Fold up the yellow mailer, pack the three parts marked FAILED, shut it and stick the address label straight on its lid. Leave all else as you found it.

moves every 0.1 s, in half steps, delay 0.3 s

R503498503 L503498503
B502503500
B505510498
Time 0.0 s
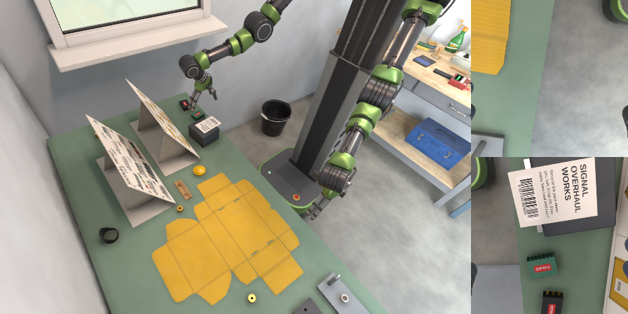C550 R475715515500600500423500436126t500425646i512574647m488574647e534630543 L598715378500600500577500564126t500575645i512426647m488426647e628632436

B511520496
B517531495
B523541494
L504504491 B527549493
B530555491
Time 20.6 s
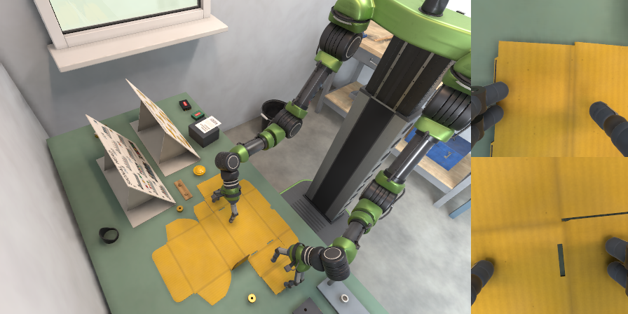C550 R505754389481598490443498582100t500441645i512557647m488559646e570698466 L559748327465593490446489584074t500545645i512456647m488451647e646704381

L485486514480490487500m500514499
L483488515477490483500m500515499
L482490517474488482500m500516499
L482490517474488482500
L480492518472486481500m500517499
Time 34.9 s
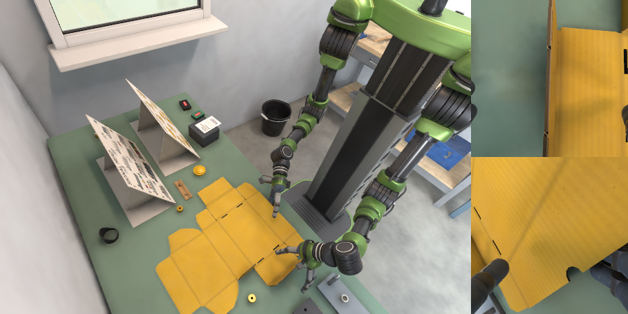C550 R557747387490576436511564576071t500455646i512543647m488544647e613711507 L567744326467593486442491581126t500573646i512429647m488429647e651707385

L452412536499500488500t500496500
Ri500500501 L427446544499498482500
L406496552499498480500t500488501i500510501m500509501
L400544554499498482500t500497500i500503500m500503500
L402578553498498484500t500502499i500498499m500498499
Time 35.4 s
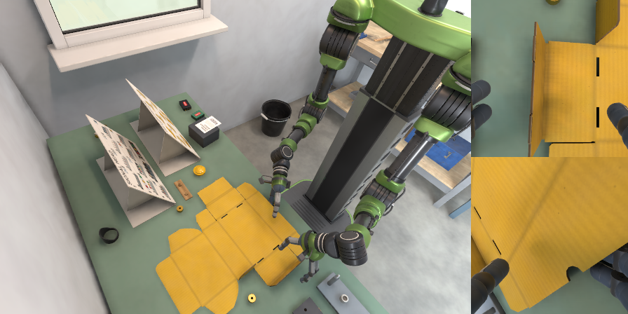C550 R557747387490576436511564576072t500455646i512544646m488544647e613711507 L565729329469594486442492581102t500561646i512441647m488441647e647705383

L417602547498498484500i500495499
L432616539496498485500m500497500
L453614527496498486500
L473592515498500492500
L490568509
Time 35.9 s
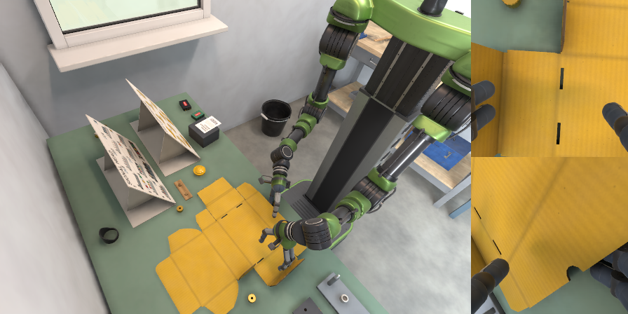C550 R557747387490576436511564576072t500455646i512544647m488544647e613711507 L547735338481597485440501580097t500558646i512443647m488443646e636701383

L501550504
Ri500499500 L505540503
R502498499 L507538502
L507538502
Ri500496500 L507534502t500501501
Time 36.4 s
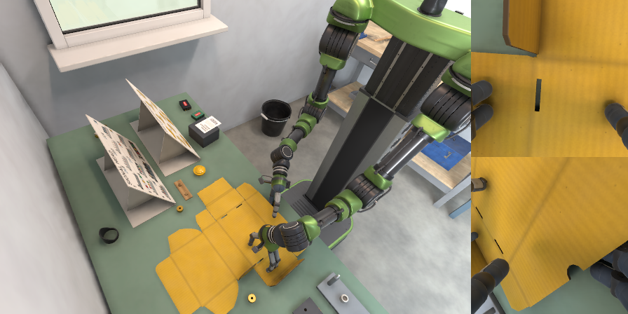C550 R557747387490576436511564576072t500455646i512545647m488544647e613711507 L541752341487598484440505580099t500558645i512442646m488442647e632699383

hold
Ri500495499
Ri500494499
hold
Ri500493500
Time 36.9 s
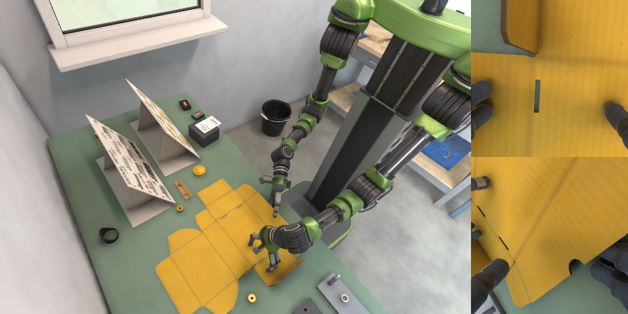C550 R557747387490576436511565575073t500455646i512547647m488544647e613711507 L541753341484598485440503580099t500558645i512442646m488442646e632699383

R491492498500498500500
R482480494500494500500 Lt500502501
R471464491i500493499
R467450486502494499500
R462446481i500492500
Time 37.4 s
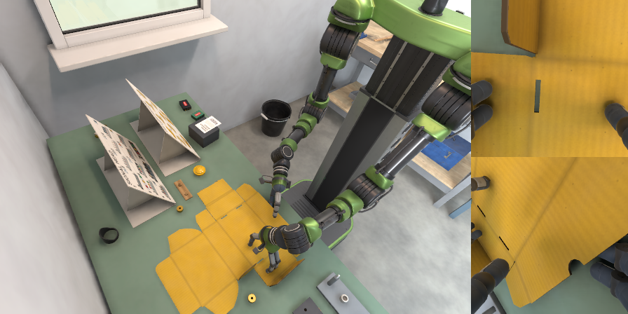C550 R557747387490576436511565575073t500455646i512546647m488544647e613711507 L541753341484598485440503580099t500559645i512442646m488442646e632699383

R456446475
R447452471i500492500
R439462467501500502500
R431478465
R424490464
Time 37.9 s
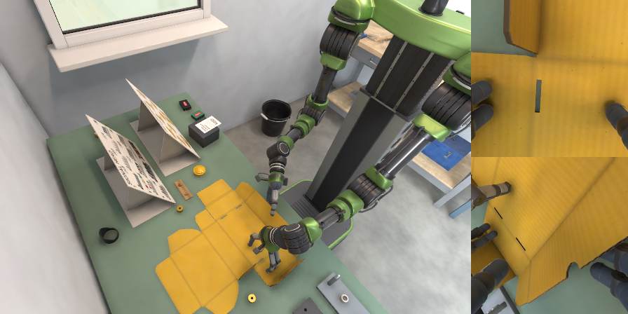C550 R552739385493576436510565576072t500455646i512545646m488544647e610712502 L541753341484598485440502580099t500559646i512442646m488442646e632699383

R424506462504500501500 Lm500499501
R426522462513502501500
R431538460524506498500i500496500
R441552458536510496500i500497500
R452556461546514494500i500499500
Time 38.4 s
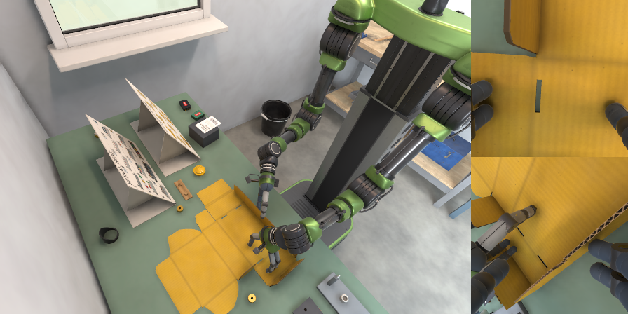C550 R541734378493576436510565576071t500455646i512542646m488544647e602712493 L541753341484598485440502580100t500559646i512442646m488442646e632699383

R462558465548516493500i500501500
R468552473540514495500i500502501
R474546482526508497500i500504503
hold
Ri500505505 Lt500499500m500498500
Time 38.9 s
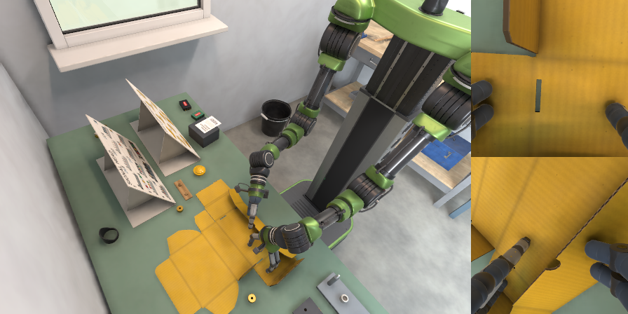C550 R531741372492588454517547587069t500455646i512538644m488544647e592708480 L541753341484598485439503579100t500560646i512442646m488443647e632699383

R486532495i500506505
Ri500507506 Lm500497500
Lt500498501
Ri500508506 Lm500497501
Ri500508505 Lm500496501
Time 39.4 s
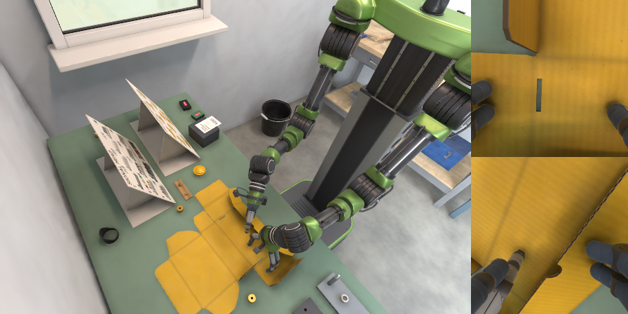C550 R530743370492594466523535591070t500455646i512540643m488544647e588706473 L541753341484597484439503579101t500561645i512442646m488443647e632699383

R487548497i500509505 Lt500497501
R484568496i500510504 Lm500496500
R482578496i500510504
R482580496i500510504
R490508494501500498500i500511505 L490508494501500498500t500497501
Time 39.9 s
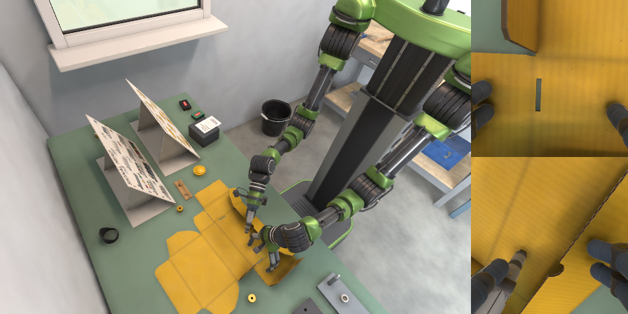C550 R530742370491594467523534591070t500455646i512541646m488544647e588706473 L541753341484597484439503579100t500560645i512442646m488443647e631699383

R490506494i500513507
Ri500515506 L488508493499500498500t500496501m500499500
R495514497494496500500i500514503
Ri500509501 L502508499m500502500
Ri500504500 Lm500500501
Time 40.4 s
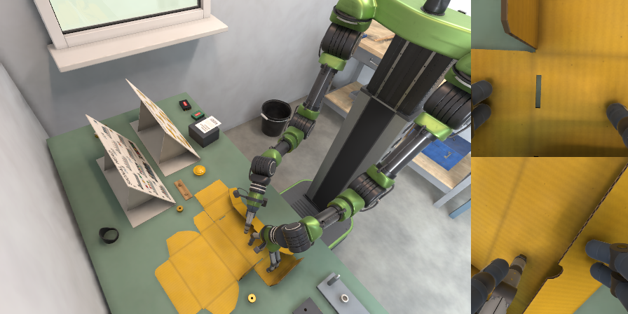C550 R529742370491595471525531592070t500455646i512541647m488544647e587706471 L541753341484598485439502579102t500560646i512442646m488440647e631699383

R503516505i500502500 Lt500495501i500503501m500504501
Ri500499499 Lt500491501i500506501m500506501
Ri500498499 Lt500489501i500508501m500509501
Ri500496499 Lt500489501
Ri500495499 Lt500493501i500502500
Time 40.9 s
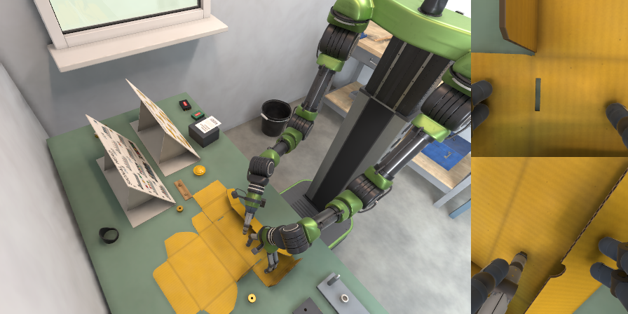C550 R528742369491595469524532592076t500455646i512552649m488544647e587706472 L540753341484597484439503579102t500560646i512443647m488438647e631699383

Ri500494499 Lt500497501i500498500
R503506505488494501500i500493500 L504512501t500499500i500496500m500503500
R509496518470484504500i500492500 L506518500t500501500i500495500m500502500
R514488529452474507500i500490500 L506524500
R519482539440468510500i500489500 L507530502t500501500i500497499m500501500
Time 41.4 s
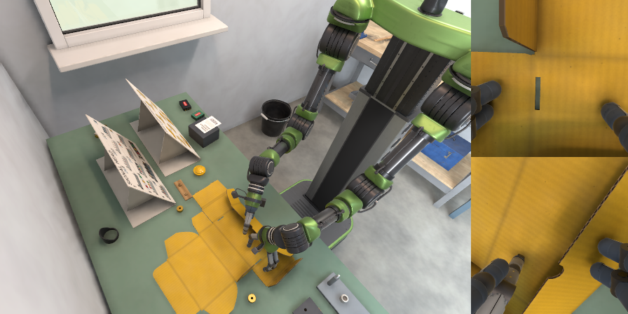C550 R528743369491595469524532592075t500455646i512550646m488544647e588706472 L540753341484597484439503579092t500556646i512449647m488442647e631699383

R522476544440470510500i500490501 L507532502
R534470551452480507500
R546474554468488504500i500494500 Lt500501501m500500501
R555482558 Li500499500
R555498558i500498500
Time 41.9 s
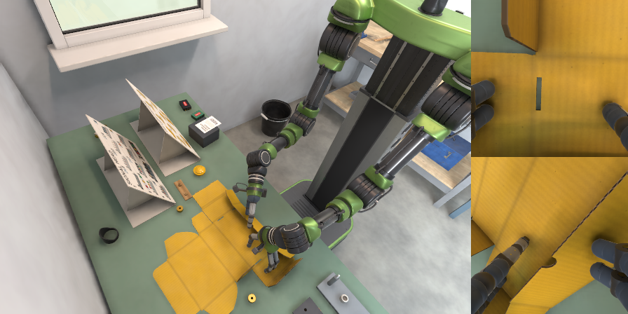C550 R532739375495582442508558581071t500455646i512542646m488544647e595710486 L540753341483597484439502579096t500557645i512444647m488443646e632699383

R548514557i500501500 Lt500502500
R530526566498496501500i500504500
R500528585496490501500i500505500
R476528595493476506500
R464524590489452513500
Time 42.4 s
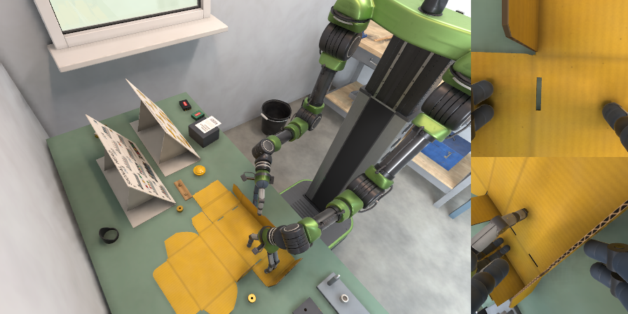C550 R540736384495575434504566575069t500455646i512538646m488544647e603712495 L540753340483597484439502579096t500557645i512443647m488443646e631699383

R461522577485430521500
R462518566480416526500i500501500
R461516562479408528500
R462516560477406529500
R466512552480418524500
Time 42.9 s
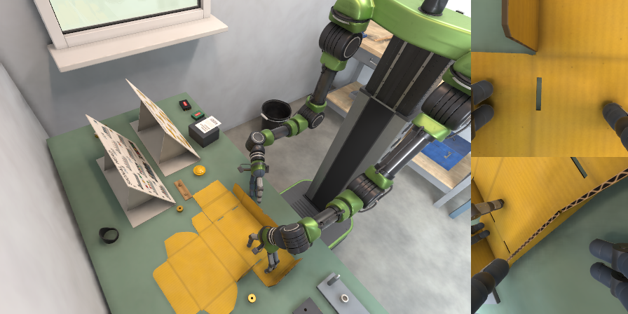C550 R538741400505572431487569571071t500455646i512543646m488544647e605712498 L540753340483597484439503579096t500557645i512443647m488443646e631699383

R476506535488442516500
hold
hold
hold
hold
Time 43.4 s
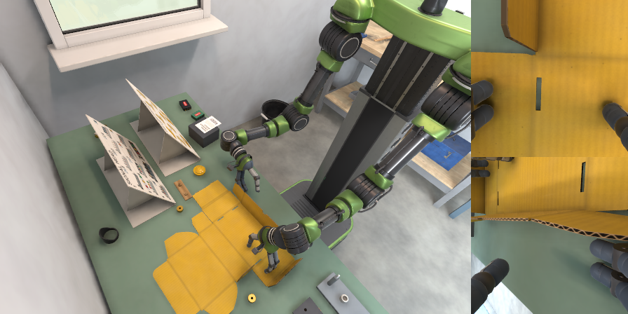C550 R532744411532565431442571540071t500455646i512543646m488544647e582708489 L540753341483597484439502579096t500556645i512443647m488443646e631699383

R499502498500500500500
hold
hold
hold
hold
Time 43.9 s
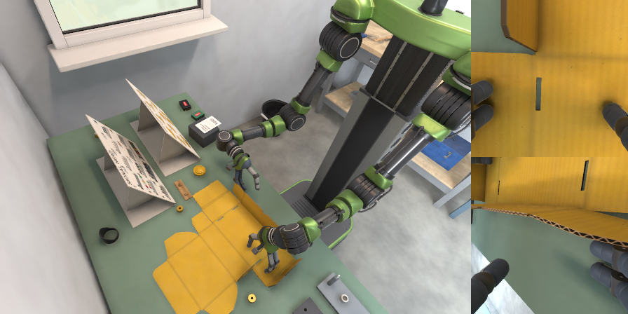C550 R532744412534565432440570537071t500455646i512543646m488544647e581708488 L540753341483597484439503579096t500556645i512443647m488443646e631699383

hold
R499502496
R500502494
hold
hold
R499500498
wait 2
R467488492509504504500
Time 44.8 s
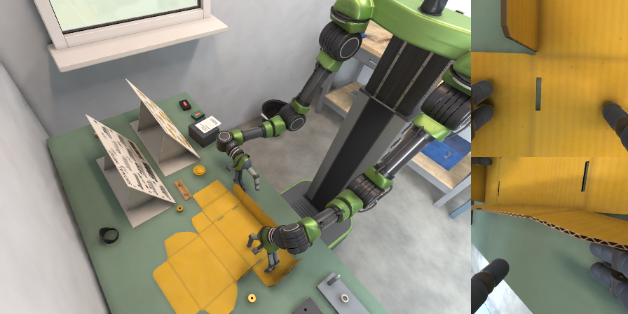C550 R532744411534565432440570537071t500455646i512543646m488544647e581708488 L540753341483597484439503579096t500556645i512443647m488443646e631699383

R435478482519508507500
R412476451527508509500
R415486421533508508500
R439496388537508507500
R470504371541508508500
R501512371543506505500
R525516386540504502500
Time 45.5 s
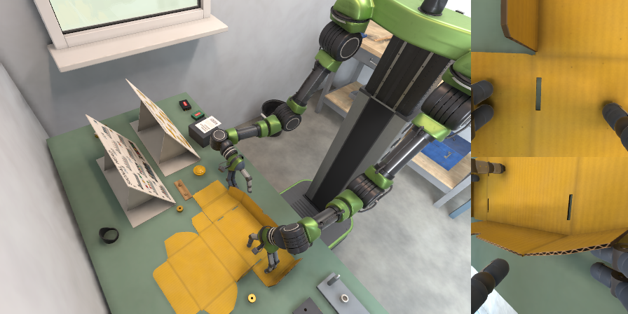C550 R522742406530573439439564547071t500455646i512543646m488544647e573704483 L540753341483597484439503579096t500556645i512443647m488443646e631699383

R542518410530504496500
R554516432519502495500
R566512453
R571508471503500497500m500498500
R556506485
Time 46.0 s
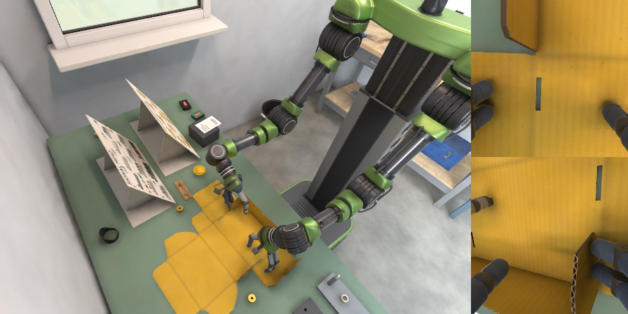C550 R520744385526587459440548564072t500455646i512544646m488545647e565696469 L540753341483597484439503579096t500556645i512443647m488443646e631699383

R531504494
R489502499m500497499
R458498505
R437488519499500502500
R432474533495500503500m500499500
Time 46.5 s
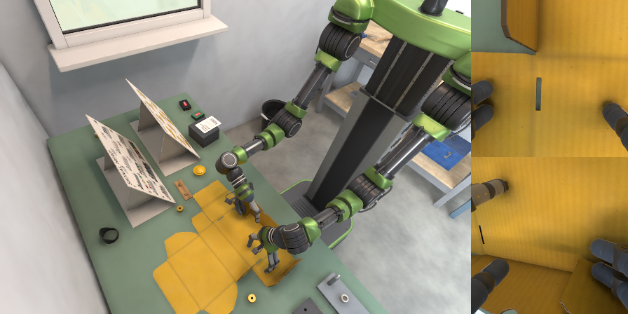C550 R531745379528589463441546566072t500455646i512544646m488545647e570698467 L540753341483597484439503579096t500557645i512443647m488443646e631699383

R440452553485500506500
R449428565479500506500m500500501
R467404556481498505500m500501501
R481394536
R493416514m500501500
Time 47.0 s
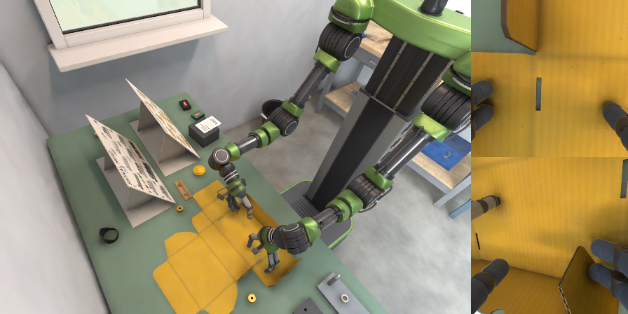C550 R522742383527588460440547565071t500455646i512544646m488542646e565696468 L540753340483597484439503579096t500557645i512443647m488443646e631699383

R497448503
R500478500
hold
hold
hold
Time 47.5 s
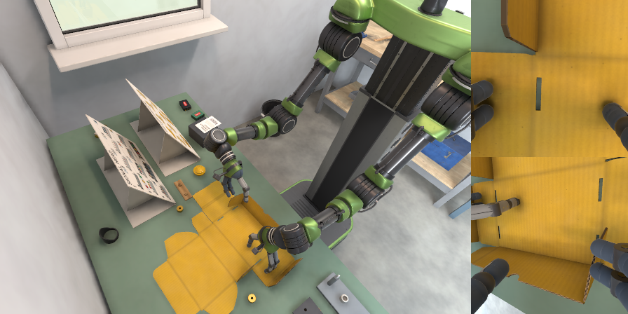C550 R518725390525585453438551560072t500455646i512544646m488544647e565698472 L540753341483597484439503579096t500557645i512443647m488443646e631699383

R469522485500506516500
R436542471503510534500
R409562460504512547500
R395570456507512548500
R391574455507512548500
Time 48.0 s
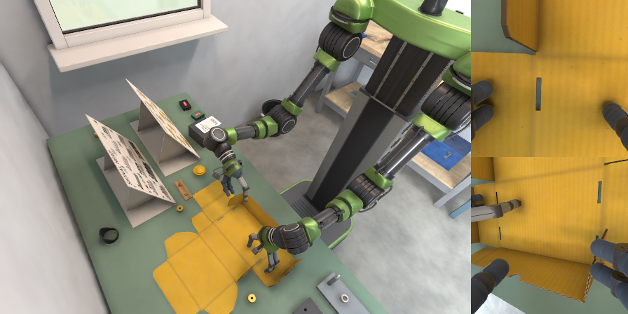C550 R516726389522586453438549561072t500455646i512544646m488544646e565697472 L540753341483597484439503579096t500557645i512443647m488443646e631699383

R388574453507512548500
R388574453506512552500
R395572458506512552500
R423554469505510542500
R456532481
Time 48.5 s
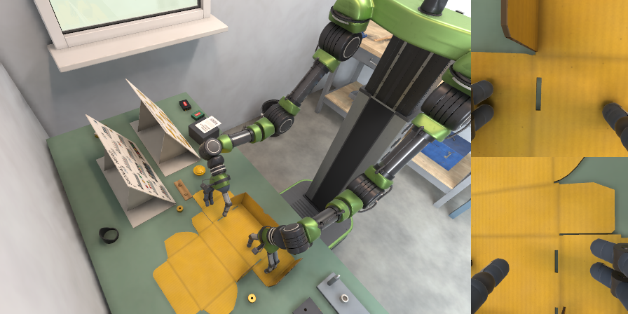C550 R496739381492589456431527567072t500455646i512544646m488544646e560693467 L540753341483597484439503579096t500557645i512443647m488443646e631699383

hold
hold
hold
hold
R500510500
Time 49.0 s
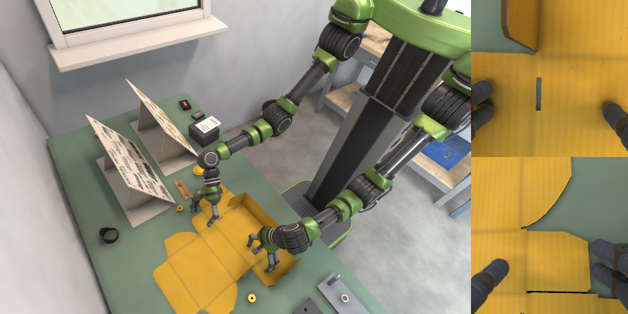C550 R483747377471586459430511571072t500455646i512544646m488544646e556688462 L540753341483597484439503579096t500557645i512443647m488443646e632699383

R500518500
R499524498
R499526498
R501522496
R504518493
R508510490
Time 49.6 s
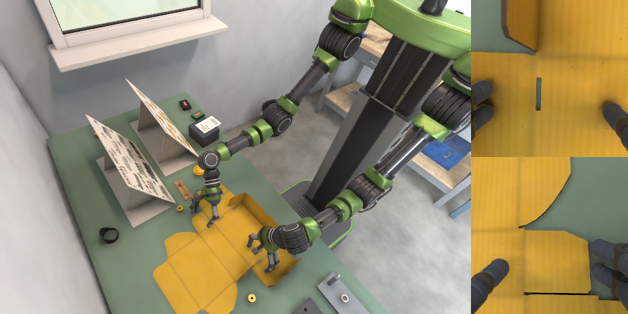C550 R483749377471586459431510571072t500455646i512544646m488544646e556688462 L540753341483597484439503579096t500557645i512443647m488443646e631699383

R509506487
R511502487
R510502489
R508498492m500498500
R505492495
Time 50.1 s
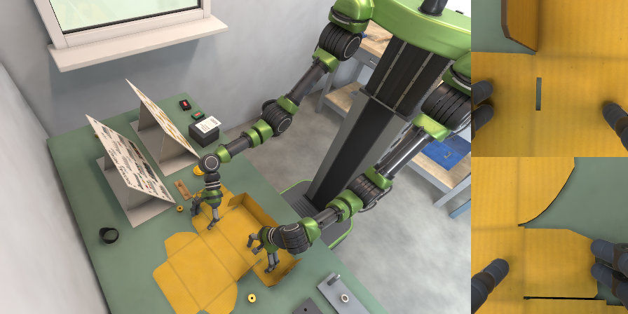C550 R484752376470586459431510571072t500455646i512544646m488545646e556687461 L540753341483597484439503579096t500557645i512443647m488443646e631699383

R503484495m500495500
R505476495m500493500
R506466492m500492500
R510460489m500491500
R512456484m500490500
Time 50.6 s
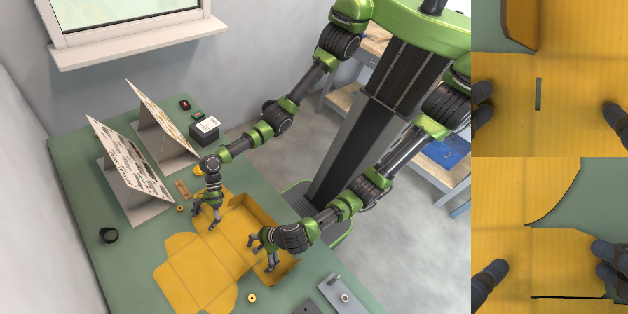C550 R485751374470586459431510571074t500455646i512544646m488548646e557687461 L540753341483597484439503579096t500556645i512443647m488443646e631699383

R516454481m500489500
R520456476m500488500
R519458476m500487499
R503468495m500487499
R482482519m500486499
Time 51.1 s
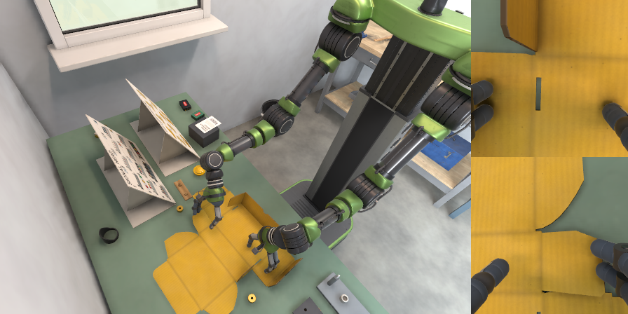C550 R487743373470586459431510571074t500455646i512544646m488549646e559689461 L540753341483597484439503579096t500556645i512443647m488443646e631699383

R465512540
R459538546m500499500
R468566535m500506501
R484578517m500508501
R504568493
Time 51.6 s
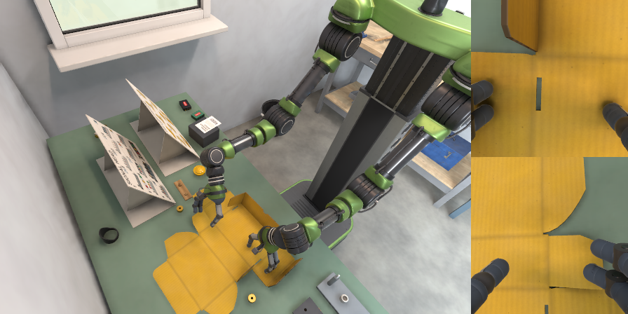C550 R486738373470586459430510571068t500455646i512544646m488536645e558689461 L540753340483597484439503579096t500557645i512443647m488443646e631699383

R524544473498500501500
R535512462495498497500
R539488459492494494500m500501500
R541470458492492492500
R545462453491492490500i500491501m500495500
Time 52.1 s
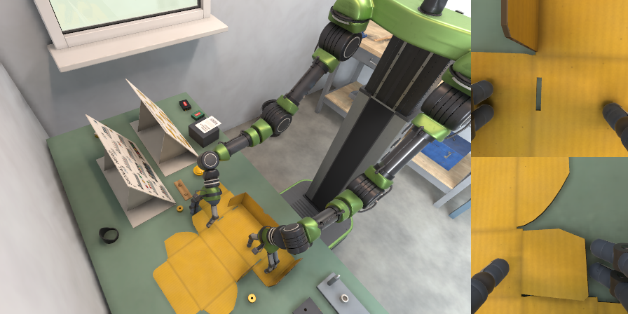C550 R483750376471586459430511571071t500455646i512544646m488543646e556687462 L540753340483597484439503579096t500557645i512443647m488443646e632699383

R552462447491492490500i500486501m500490500
R558470439491492488500i500482502m500487501
R563488433491490488500i500478502m500486501
R554490438489492490500i500486500m500497500
R548510448m500501500
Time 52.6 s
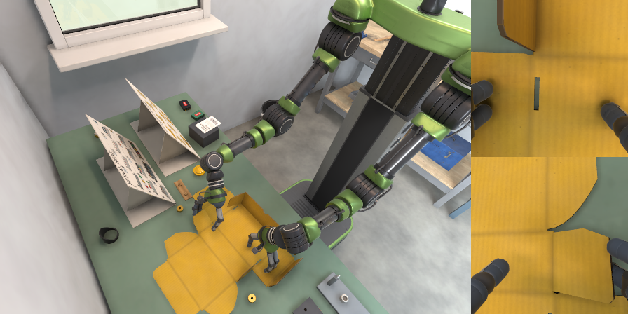C550 R489743370474585454429515569083t500455646i512558645m488553646e558688460 L540753341483597484439502579095t500555645i512443647m488441646e631699383

R541526454i500496500
R532538465i500503500
R522540473i500508500m500499500
R512532484i500508500
R503514495t500497500i500508500m500501500
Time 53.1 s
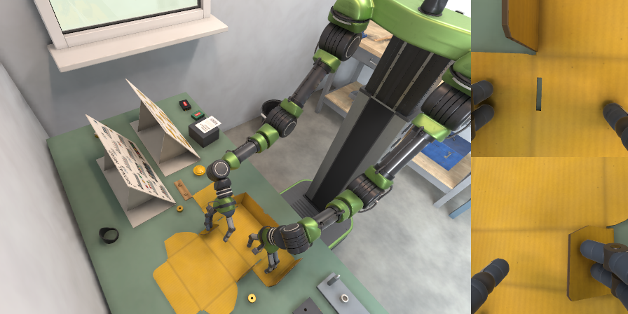C550 R500743358481584448427523564068t500455646i512535646m488545646e560687456 L540753340483597484439503579097t500557645i512443647m488443646e632699383

R490480511
R474448528t500498500m500502500
R459422546i500502500
R446410560
R444412563
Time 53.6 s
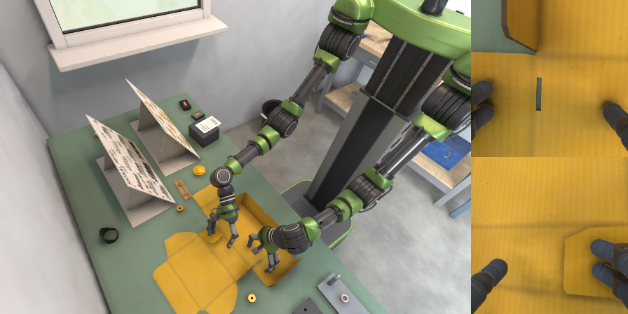C550 R502748356481583448427523564075t500453646i512545646m488545646e560686454 L540753340483597484439503579096t500557645i512443647m488443646e632699383

R449424557
R465448540
hold
hold
hold
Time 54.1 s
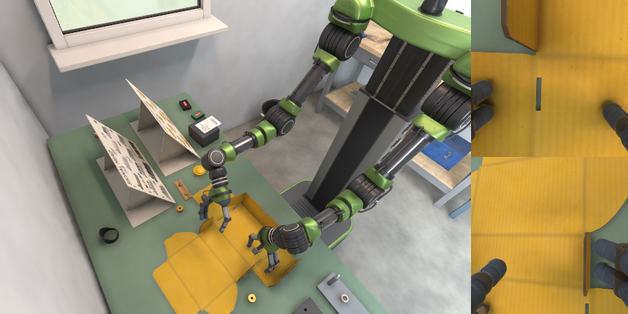C550 R494732365481583448427524564077t500453646i512546646m488547646e558688460 L540753340483597484439503579096t500557645i512443647m488443646e632699383

hold
hold
R486508547508502498500t500502500i500498500m500498500
R472514597514504498500t500509500i500493500m500493500
R461520641520506497500t500503500i500497500m500497500
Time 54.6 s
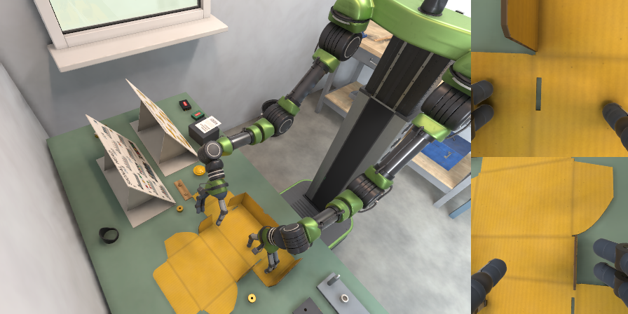C550 R491729368481583448427524564077t500453646i512546646m488547646e557688461 L540753340483597484439503579096t500557645i512443647m488443646e632699383

R456524659520506497500t500499500i500500501
R459536662519506495500t500497500i500502500
R464554652519506495500m500501500
R482590619522506496500
R500614577522506496500
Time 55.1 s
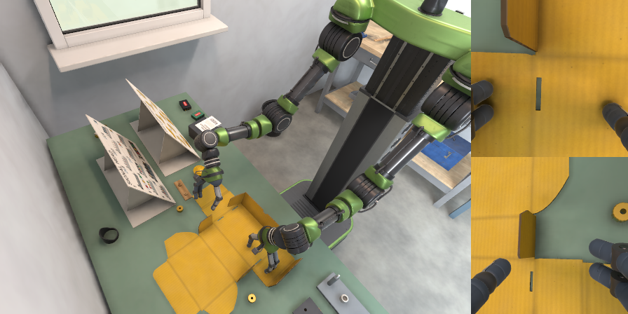C550 R485732391481588457429518568071t500455646i512544647m488543646e557692470 L540753340483597484439503579096t500556645i512443647m488443646e632699383

R510608539
R511578511
R512544497
R511522489
R514510484502500499500
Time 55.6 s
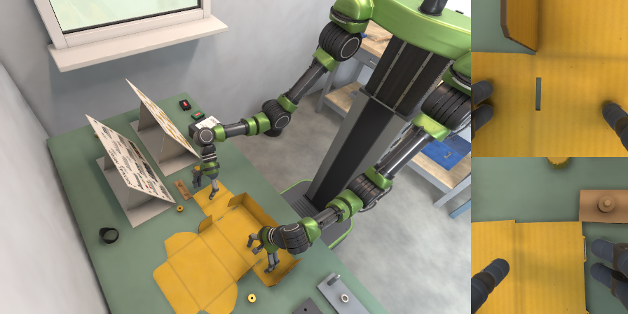C550 R484748407482593467432512572071t500455646i512544647m488543646e559695475 L540753340483597484439503579096t500556645i512443647m488443646e632699383

R514504482
R514502484
R511500487
R508498490
R506494492
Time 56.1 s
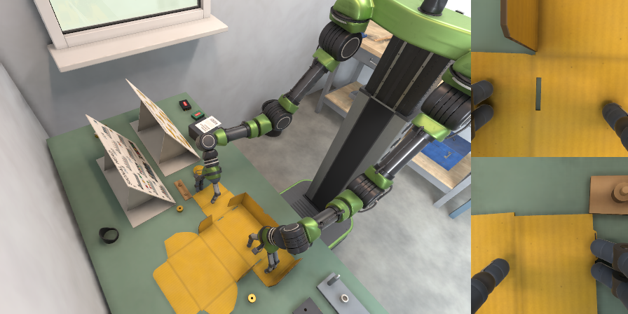C550 R486752405482593469432511572072t500455646i512544647m488544646e560696475 L540753340483597484439503579096t500556645i512443647m488443646e631699383

R505488495m500496501
R505482495m500494501
R503480495m500492500
R502480493m500491500
R504482491505502505500m500490500
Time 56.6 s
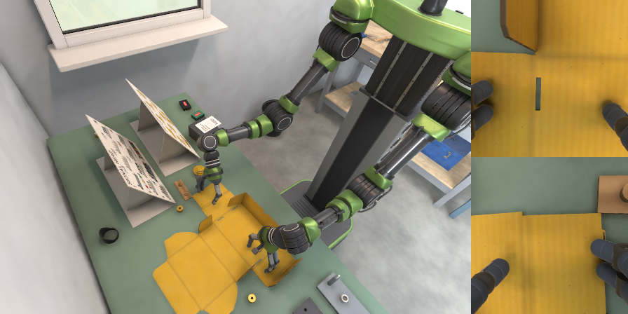C550 R487751404482593469432511572074t500455646i512544647m488549647e561696474 L540753341483597484439502579096t500556645i512443647m488442646e631699383

R505482488510504508500m500489500
R508482485514506513500m500488499
R508484483516508512500m500487499
R510486483517510516500m500486499
R509488481522510519500m500485499
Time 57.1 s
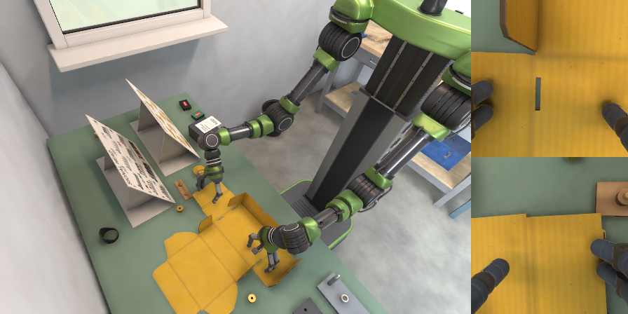C550 R487747403479594473433506574074t500455646i512544647m488549647e562697474 L540753341483597484439502579096t500556645i512443647m488442646e632699383

R509490481522512521500m500484499
R511492478525512522500m500483499
R511494478525514522500m500482499
R510496477527514524500m500481499
R512496476527514524500m500480499
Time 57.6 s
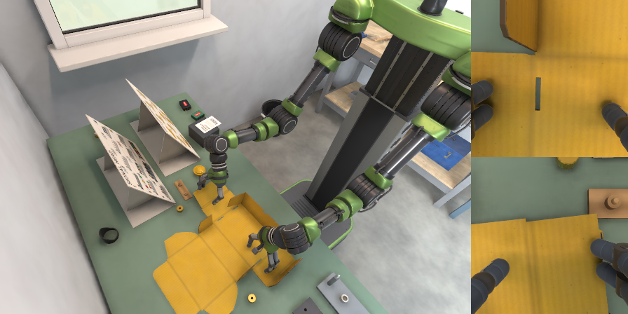C550 R488745401467593486437490577074t500455646i512544646m488549646e566698471 L540753341483597484439502579096t500556645i512443647m488442646e631699383

R512496476527514524500m500480498
R512496476527514524500m500481498
R512500476527514524500
R512502476527514524500
R511502480522512519500t500497500i500502500m500485499
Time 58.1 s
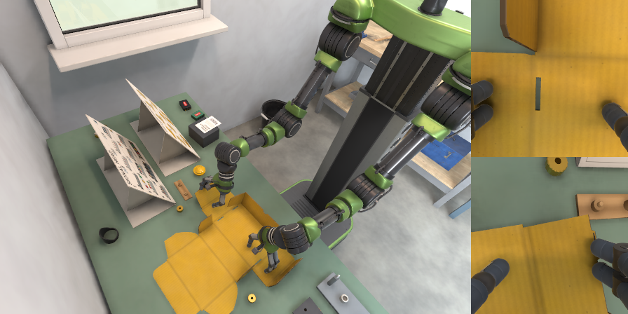C550 R489743399453588505447467578072t500455646i512544646m488545647e570698467 L540753341483597484439502579096t500556645i512443647m488442646e631699383

R503500495502502501500m500486499
R493500514478490481500t500498500i500502500
R477500539454478459500m500487499
R466506559438470446500m500488499
R458526567436470445500m500489499
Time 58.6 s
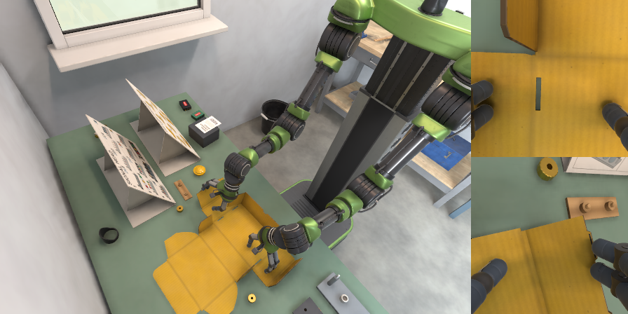C550 R490743396444581519457452576074t500453646i512545647m488544647e572697461 L540753340483597484439503579096t500556645i512443647m488443646e631699383

R457544563441474451500m500491499
R470546543452480461500m500495500
R487536522463484469500m500503500
R500520506474490480500m500510501
Rm500512501
